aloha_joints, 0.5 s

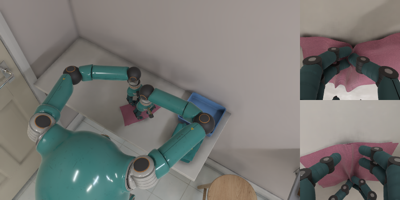R joints 103 55 -77 115 88 -79 -57, 437 -70 857, 2 9 -100, -77 64 4, 29, tips 0 -23 145, 12 22 147, -12 22 147. L joints 97 35 -67 86 85 -90 -149, 498 5 829, -8 -6 -99, 77 -63 -3, 0, tips 0 6 143, 12 -6 144, -12 -6 145. Torso joints 413. Base. Camera -254 -399 2280, 47 20 -86, 40 -92 1
[1.694, 0.607, -1.171, 1.500, 1.485, -1.576, -2.595, 0.00, 0.000, 0.006, 0.143, 0.012, -0.006, 0.144, -0.012, -0.006, 0.145, 1.801, 0.953, -1.347, 2.004, 1.539, -1.375, -0.992, 0.23, 0.000, -0.023, 0.145, 0.012, 0.022, 0.147, -0.012, 0.022, 0.147, 0.413, 0.000, 0.000, 0.000]

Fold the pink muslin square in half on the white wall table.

[1.711, 0.633, -1.152, 1.488, 1.507, -1.599, -2.626, 0.00, 0.000, -0.019, 0.126, 0.012, 0.014, 0.134, -0.012, 0.015, 0.134, 1.817, 0.930, -1.338, 1.966, 1.556, -1.388, -1.005, 0.23, 0.000, -0.024, 0.145, 0.012, 0.023, 0.147, -0.012, 0.023, 0.147, 0.413, 0.000, 0.000, 0.000]
